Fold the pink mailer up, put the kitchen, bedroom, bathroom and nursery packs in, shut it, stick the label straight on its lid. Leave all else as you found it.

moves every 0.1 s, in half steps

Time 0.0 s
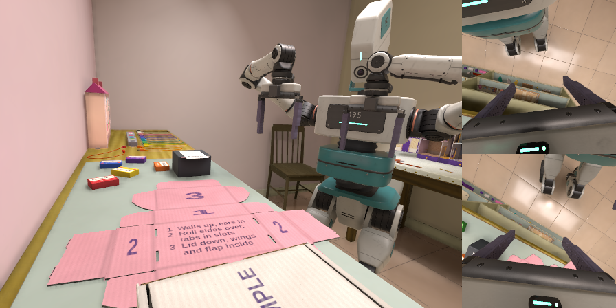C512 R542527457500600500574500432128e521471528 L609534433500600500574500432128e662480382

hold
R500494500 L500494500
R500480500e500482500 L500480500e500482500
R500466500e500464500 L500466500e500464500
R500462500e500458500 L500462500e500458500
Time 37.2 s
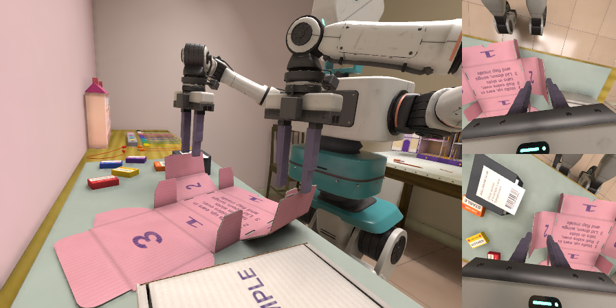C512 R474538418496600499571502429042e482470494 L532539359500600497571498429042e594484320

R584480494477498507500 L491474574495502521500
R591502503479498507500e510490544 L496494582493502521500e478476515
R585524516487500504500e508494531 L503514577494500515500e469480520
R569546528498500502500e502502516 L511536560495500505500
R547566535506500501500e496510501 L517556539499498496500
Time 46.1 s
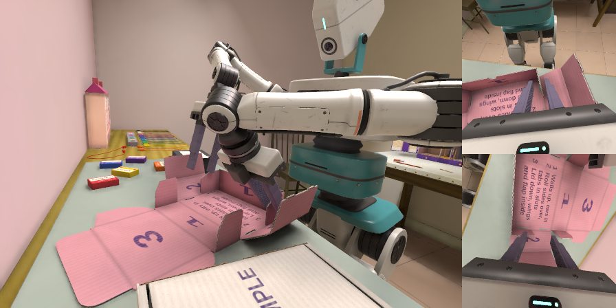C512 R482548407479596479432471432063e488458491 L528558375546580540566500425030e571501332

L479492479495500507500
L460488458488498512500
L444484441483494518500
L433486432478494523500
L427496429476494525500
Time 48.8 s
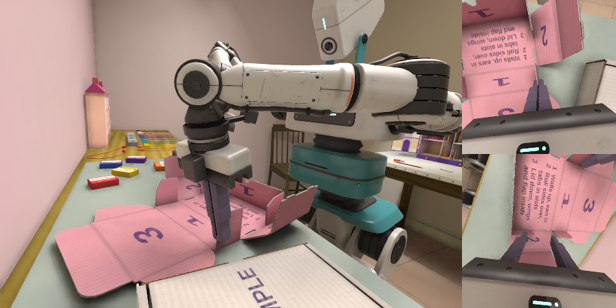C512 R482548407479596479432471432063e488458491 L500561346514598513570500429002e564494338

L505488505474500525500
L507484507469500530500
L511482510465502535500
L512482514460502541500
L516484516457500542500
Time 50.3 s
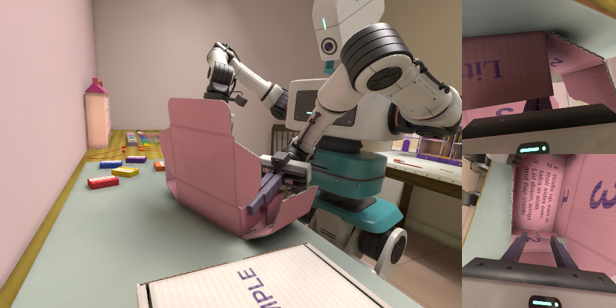C512 R482549407486598485430480432063e487459489 L511553358443533425579499439002e557481351

R498522502519500482500 Le489504519
R500522502521498483500
R500522502516500484500
R500522502512500490500
hold
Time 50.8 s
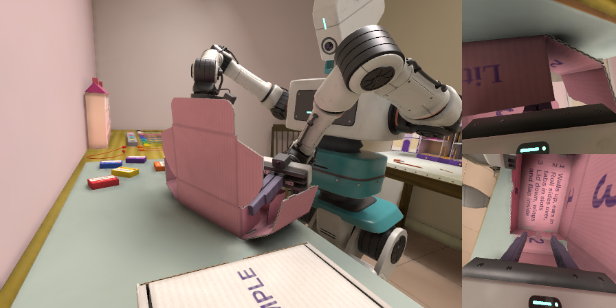C512 R482550407498600499429498430063e486463481 L512553358442531425579500439002e556481354

R497526504505500497500
hold
hold
R497526504505500497495 L498508500503498496534
hold
hold
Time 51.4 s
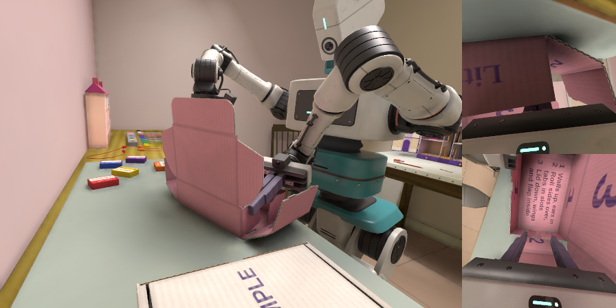C512 R482550407498600498429497430059e486463480 L512553359442531424579499439003e555481354

hold
R501524504505500495500
hold
hold
L498502500500500500500
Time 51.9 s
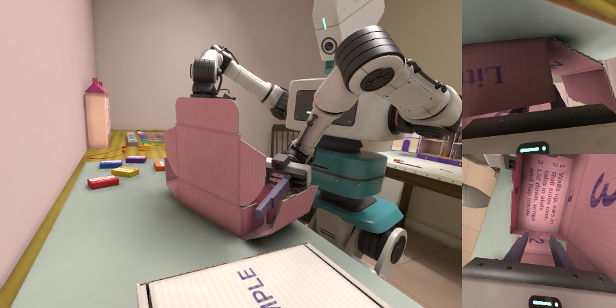C512 R482550407499600499429498430057e485463480 L512553359443533425580499439036e556481354

hold
hold
L498498500503500496500e504486501
L500486500509502491500e519456497
L504468501518502484500e541432482
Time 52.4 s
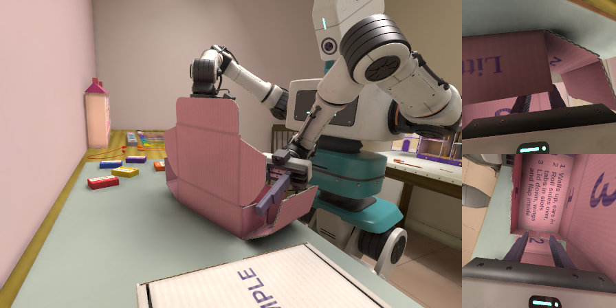C512 R482550407499600499429499430057e485464480 L512551359444538427579499439036e557477354

L514454504530502474500e574420450
L525446512537504467500
L532446517541506466500
L530454516537506469500
L523468511527504478500
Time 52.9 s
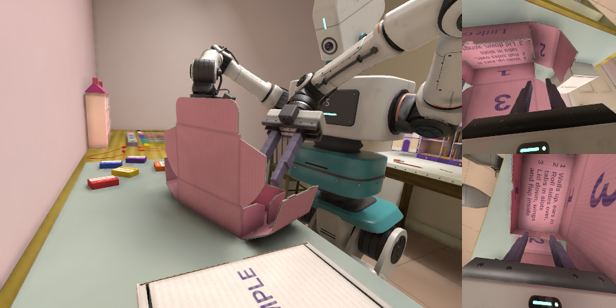C512 R482550407499600499429499430057e485464480 L520537363457573447576498435036e581461338

L513484508516502486500
L504494503507500493500
hold
hold
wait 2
L496504497
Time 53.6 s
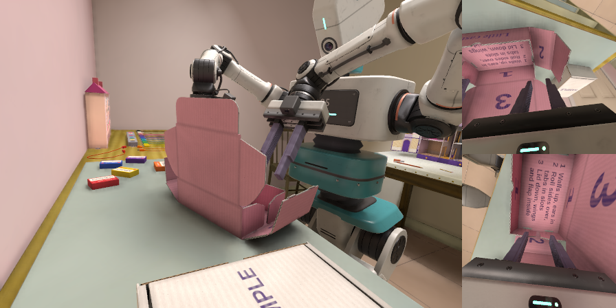C512 R482550407499600499429499430057e485464480 L521536363460577451575498434036e585460335

L497506495
hold
L496504497
hold
hold
L509498493510502497514
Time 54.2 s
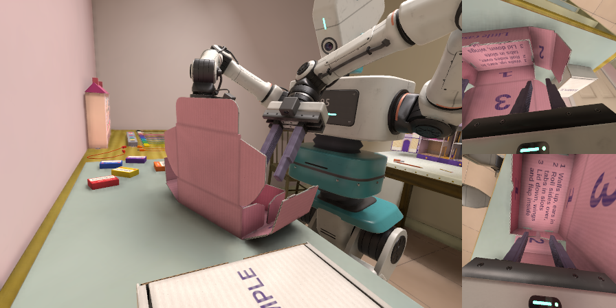C512 R482550407499600499429499430057e485464480 L521536363460578452575498434036e585461335

L522494485523504493500
L542488474540510488500
L555484466553512483500
L565484459559514486500
L569492453554512492500
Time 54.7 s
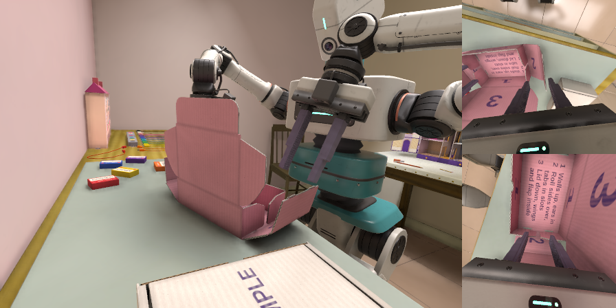C512 R482550407499600499429499430057e485464480 L535532354466594493569520431050e615473318

L566516447541508498500
L556542449527506506500
L531566468521502511500
L505578491516500514500
L486570510514500514500
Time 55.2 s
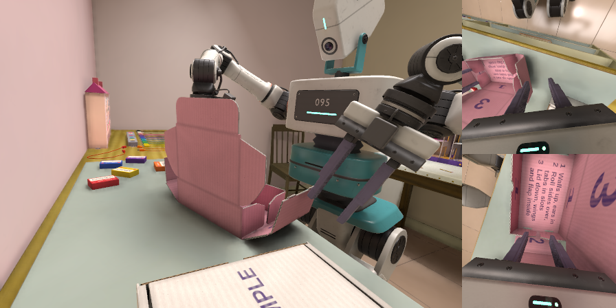C512 R482550407499600499429499430057e485464480 L544546347459589517564542435050e644492317

L475550523512500512500
L458526538509500507500e471496492
L448508551507500505500e451482487
L446500551503500505500
L451500547503500505500
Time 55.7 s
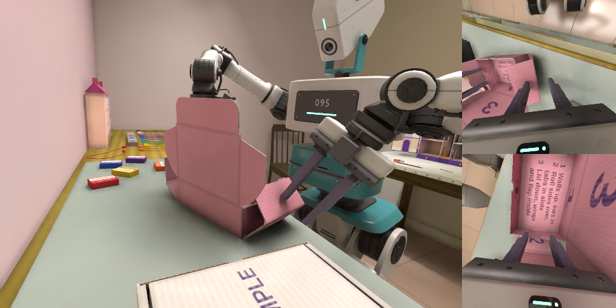C512 R482550407499600499429499430057e486464480 L533551358452585523560551439050e636492315

L453500544
L458502540
L465504533498500498500
L475504523499500496500
L484504512
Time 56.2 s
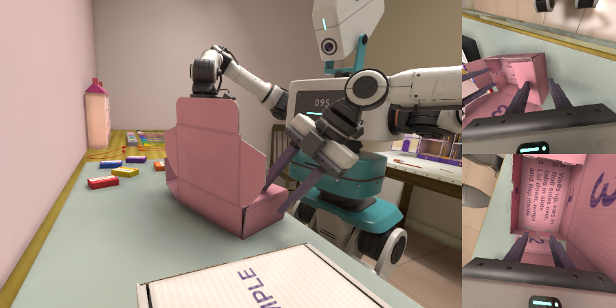C512 R482550407499600499429499430057e486464480 L524550367453585523561551439051e621489314

L491504505
hold
hold
hold
L498502502498500498485
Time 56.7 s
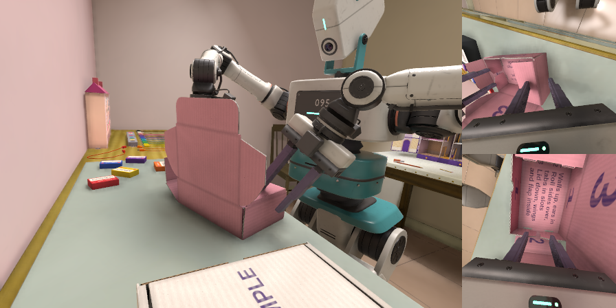C512 R482550407499600499429499430057e486464480 L524550368453585523561551439051e620488314

L497502506498498498500
L493502507498498498500
L491504509497500495500
L489508508491500491500
L489512506486500486500e441468514
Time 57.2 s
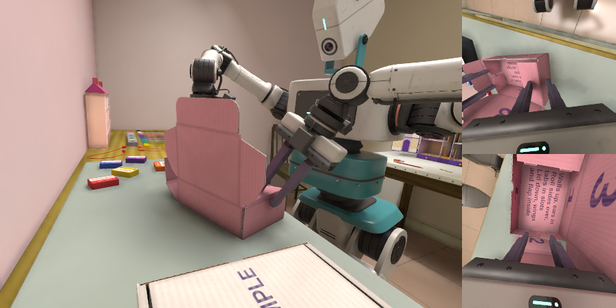C512 R482550407499600499429499430057e486464480 L522551370456588519564545437036e614486315

L493520505479500481500
L495524503471498478500
L499528504467498477500
L504528503464498481500
L508532503466498483500
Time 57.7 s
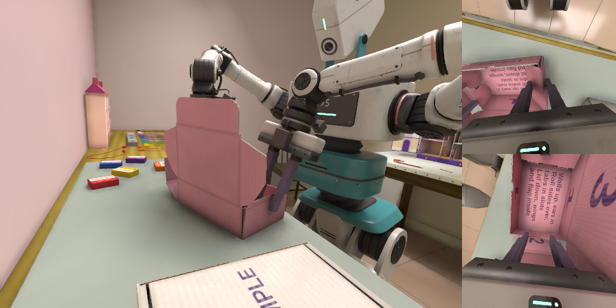C512 R482550407499600499429499430057e486464480 L522556372473596492570514430036e593476323

L508534503467498487500
L506532503469498489500
L504526501475500490500
L502516498485500494500
L502510498
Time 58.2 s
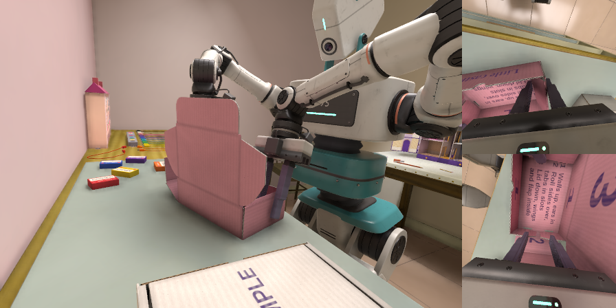C512 R482550407499600499429499430057e485464480 L523562373480593471571493430036e577473334

L500506498
hold
L500504498500500498470
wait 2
L500504498
hold
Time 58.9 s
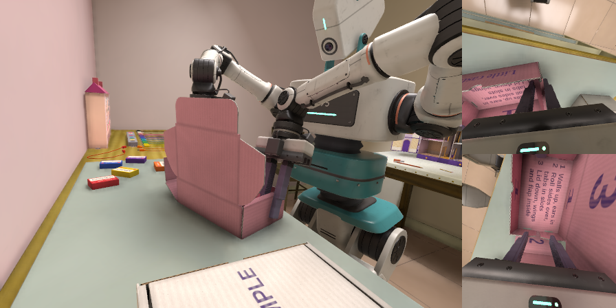C512 R482550407499600500429499430058e485464480 L524562372480593470571493430015e577472334

hold
hold
L496504501500500498500
L496504499502500498500
L498504498502500498500
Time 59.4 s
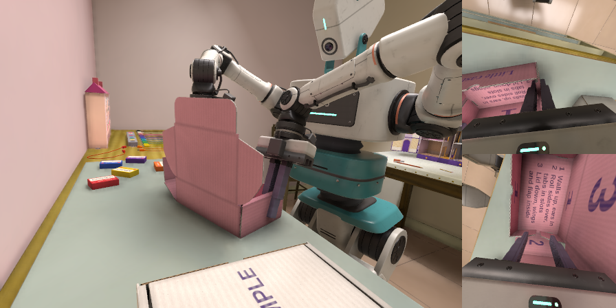C512 R482550407499600499429499430058e485464480 L524562372478594473571496430010e578473332

L501504494502500500500e509496495
L503504492504500501500
L505504493504500501497
L507504493502500500497
L505504495
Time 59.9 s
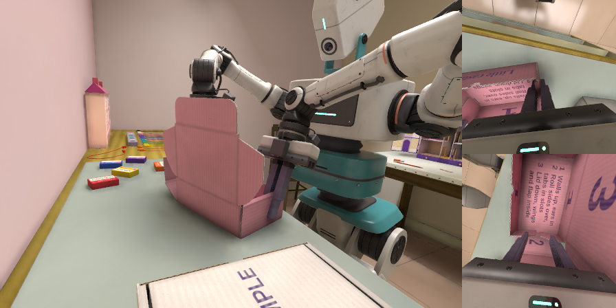C512 R482550407499600499429499430058e485464480 L524562372475594476571500429009e581473330

hold
hold
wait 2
R499508504500496498496
R506490499496492499500
R522472485482478499500
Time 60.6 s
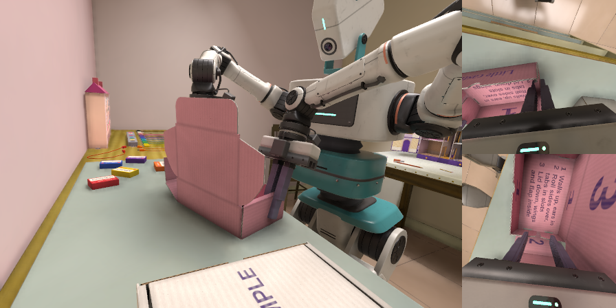C512 R483550407500600498431499428058e485464481 L525562371476594475571500429009e582473330

R541454468467460501500
R557460454453444501496
R567470441445432502500e485528564
R571480429443426504496e480544544
R571488417445424506500e476558515
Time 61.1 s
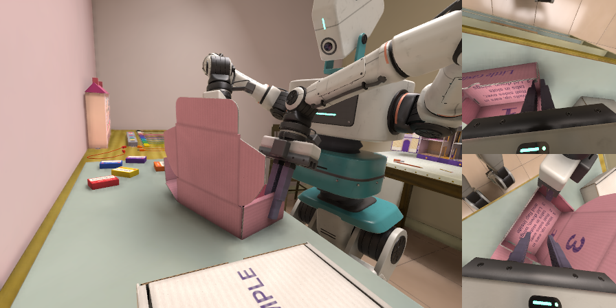C512 R498540393509590458477461411046e482469495 L525562371476594475571500429009e582473330

R566496406447424506496
R563502400448426509500
R560510404454436508496
R557516413463448507500
R546522436477466505496e496550443
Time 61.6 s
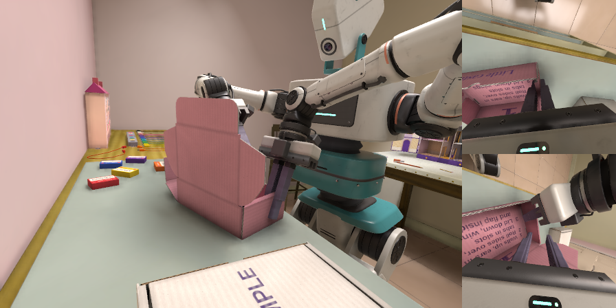C512 R515541368537569438531427439038e476490484 L525562371476594475571500429009e582473330

R532528460488484502500
R517530482496496499496 L500510500
R505530495 L500516500
R500528500500500500496 L500522500
R500536500 L500530500502500498506
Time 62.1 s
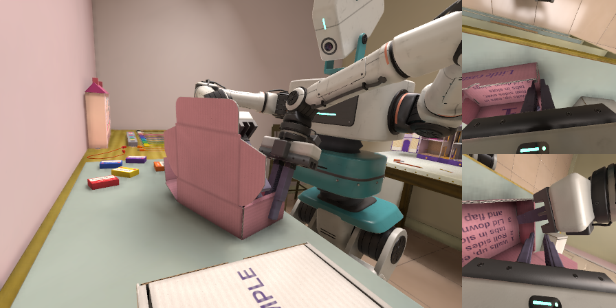C512 R519546364541565436536424446024e476495480 L525563371475594475571500429009e582473330

R500542498502500500496 L500534502
R503538494 L498536502
R505514495500500498496 L497530504502502498500
R505504497
R505488497 L498514502
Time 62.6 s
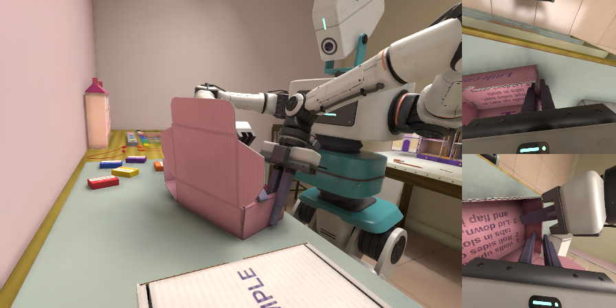C512 R519552364541566437537425446021e476498479 L525565371475594475571500430009e581475330

R505468497 L498502502
R507456497500502498496 L497500504
R507462497 L497500504
R502480498
hold
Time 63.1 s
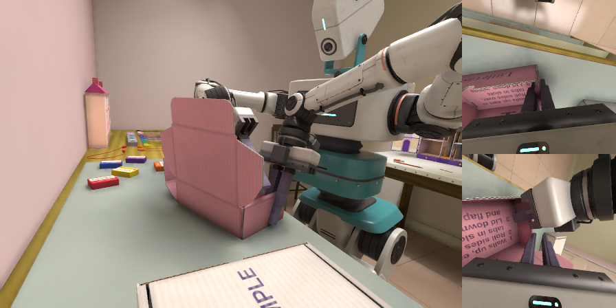C512 R519544363541566437536425445016e476493479 L525565371476594475571500430009e581475330

hold
R500508498 L500500500500500500508
R501516496
R500522498
R498526500
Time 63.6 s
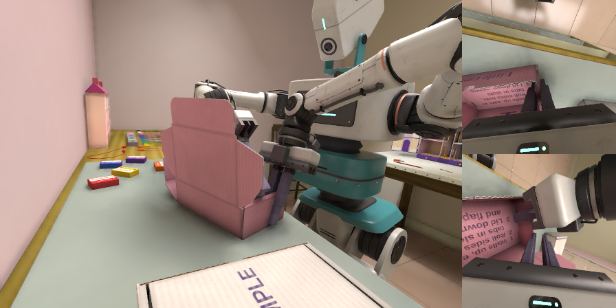C512 R519546363541565437536424445015e476495479 L525565371476594475571500430009e581475330

R498536500
R498544500 L500502502
R498552500
R498558500 L500504502
R500558500
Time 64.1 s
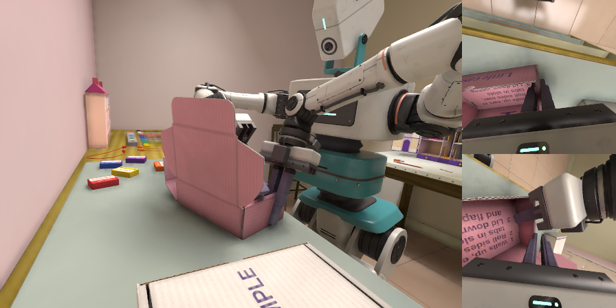C512 R519547363542563435534422447010e476498480 L525565371475594475571500430010e581475330

hold
hold
hold
hold
hold
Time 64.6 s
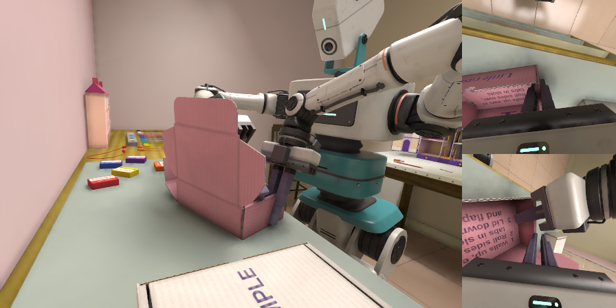C512 R519547363543563435534422448010e476498480 L525565371475594475571500430010e581475330

hold
hold
hold
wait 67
R500540500507500505540 L498504502500502498505
R498526502
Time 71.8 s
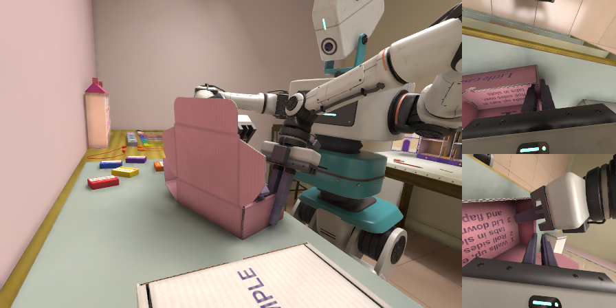C512 R519547363542563435535422447011e476498480 L525565371475594475571500430010e581475330

R491498509
R477470521
R457452542505500507500e498466540 L500504500
R440442562506498511500e500460557
R430460581512496516500e503464563
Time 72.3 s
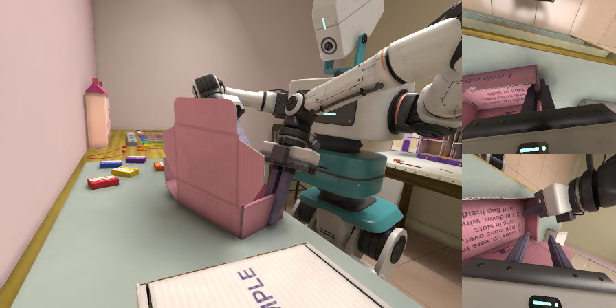C512 R509537374539569439540428443050e476492488 L525565371475594475571500429009e581474330

R424478590517496521500
R420488595519494523500
R417492597521492525500
R417492599522494527500e513474550
R417492599522494527500e514474544
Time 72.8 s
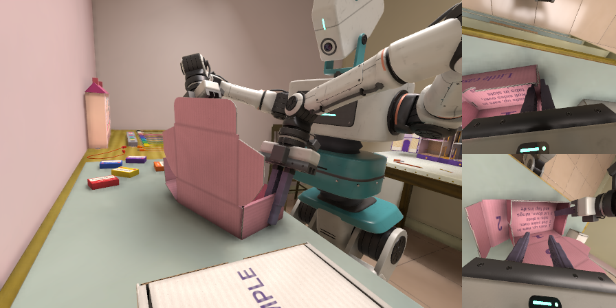C512 R487533400523586454557450435050e478485504 L525565371475594475571500429009e581475330

R417492601520494527500e514480542
R415492599521494525500e514486542
R415498597517494523500e514494542
R418508591512496516500
R428528579503498505500
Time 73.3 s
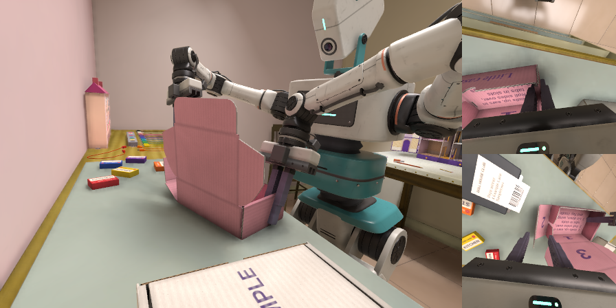C512 R465533425508594467568470433050e482483517 L525565371475594475571500429009e581475330

R441548560495498495500
R467568534490498488500
R495578505486500484500
R516568484486502486500
R526546473488502488500
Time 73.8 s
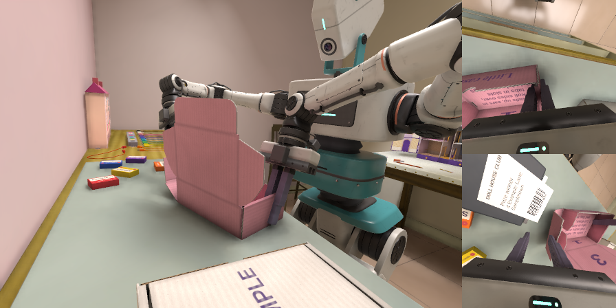C512 R462550429519588457563455437050e484494525 L525565371475594475571500429009e581475330

R542520460491500491500e495504491
R554502447493500493500e492494483
R557494444495500495500
R552496449
R547498454
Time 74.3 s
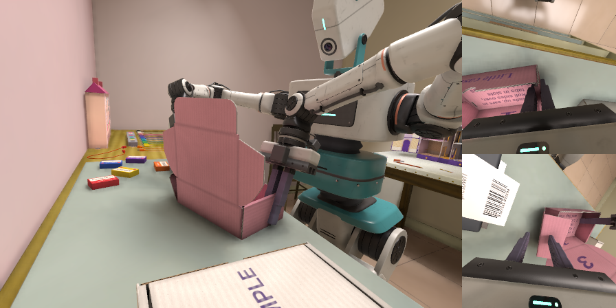C512 R475550416523585452561449439050e482494521 L525565371475594475571500429009e581475330

R542500460
R533502466
R526504475502500502500
R514502486
R507502493
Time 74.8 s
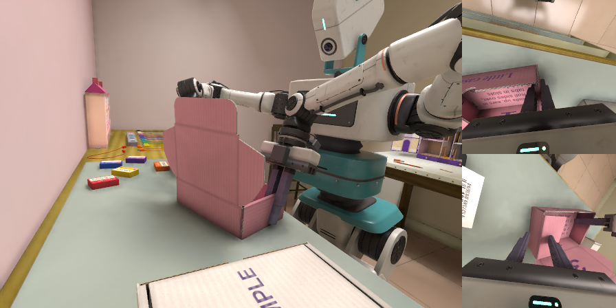C512 R482550409522585453561450439050e480492515 L525565371475594475571500429009e581475330

hold
hold
hold
R502502500502500500495
R504500501
R507502497
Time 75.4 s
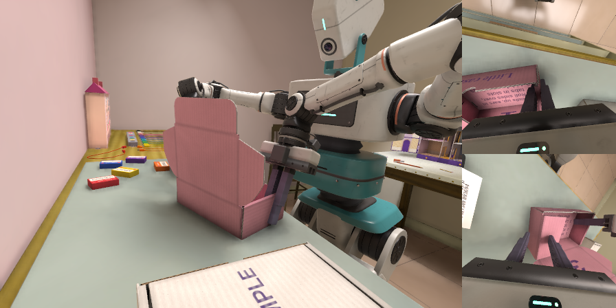C512 R483550409522585453561450439048e480492515 L525565371475594475571500429009e581475330

R509504493504500503500
R509506491509500509495
R509510491514500516500e495470465
R507518495519502523496
R505522497522502527500
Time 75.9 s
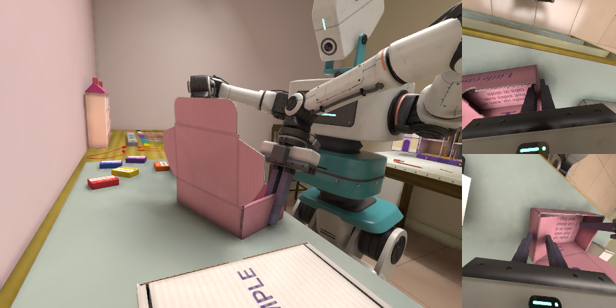C512 R485552407510592463566466433037e479487509 L525565371475594475571500429009e581475330

R504526501522502531500
R503528505519502535500
R505530509515502535500
R503532508513502534497
R501530508510500530500
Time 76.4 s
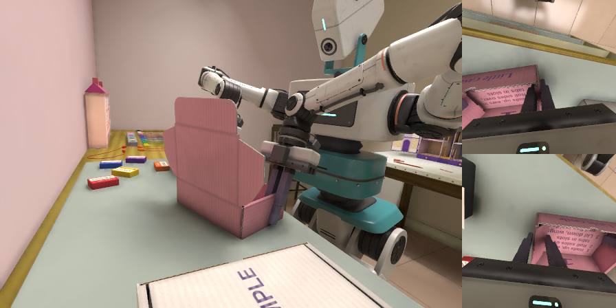C512 R486560409480595478571499429034e478480495 L525565371475594476571500429009e581475330

R503524507508500525500
R501516506506500515500
hold
hold
hold
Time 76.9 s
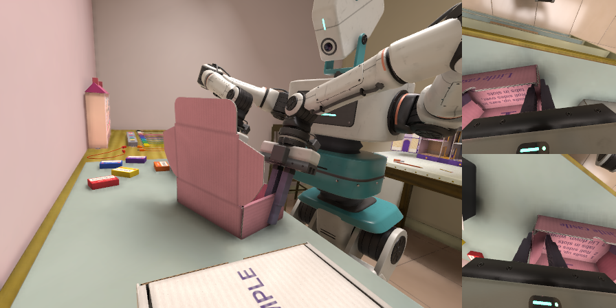C512 R487562409471594480570507429035e479478490 L525565371475594476570500429009e581475330

R500504502502500498490
R500504502502500500490
R500504502500500500490
R500504500500500498490
R502504498502500498490
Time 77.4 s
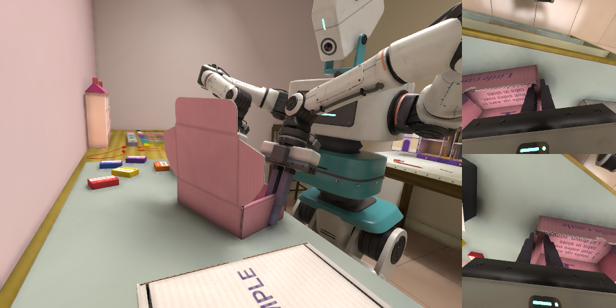C512 R486562410471594480570507429023e479478490 L525565371476594475570500429009e581475330

R503504496502500500490
R503502496500500500490
R502502498500500498490
R502502498498498498491
R500502500497498495492
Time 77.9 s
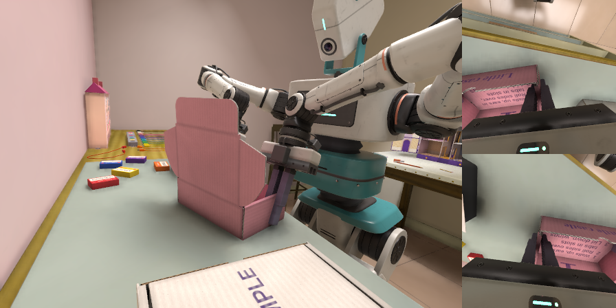C512 R486562410473594478570504429011e478479492 L525565371476594475571499429009e581475330

R500504500497500495500
R498504502497500495500
R498502502497500495500
R498502502498500498497
hold
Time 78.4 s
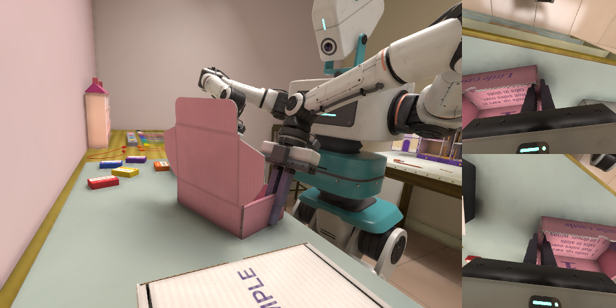C512 R485562411476594476570500429009e478480496 L525565371476594475571500429009e581475330

R500502500500500500497
R500502500500500498497
hold
hold
L500504500500500500510
L500504500500500500507
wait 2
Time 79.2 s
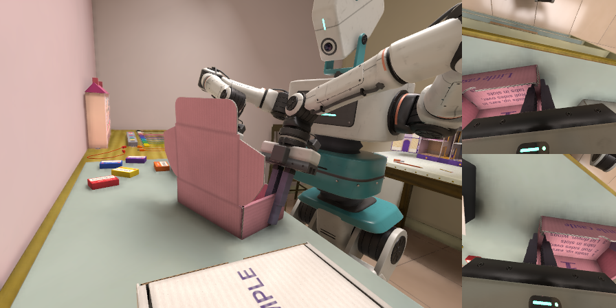C512 R485562411476594476570500429009e478480496 L525565371476594475571500429016e581475330

R500502498 L498504500
hold
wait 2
L498494500
L498474500
L498442498
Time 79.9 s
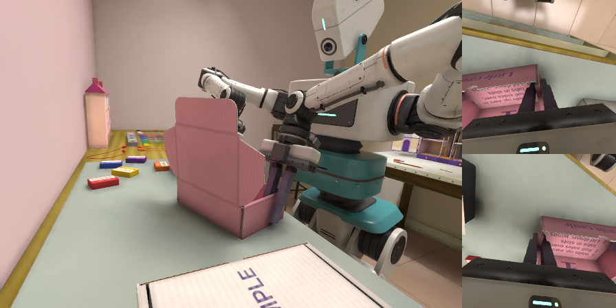C512 R485562411476594476570500429009e478480496 L525563371476594476570500429016e582474330

L500412498
L495400503504498501500
L488408510510496503500
L470434524523492511500e525486494
L443468544541486522500e519514482
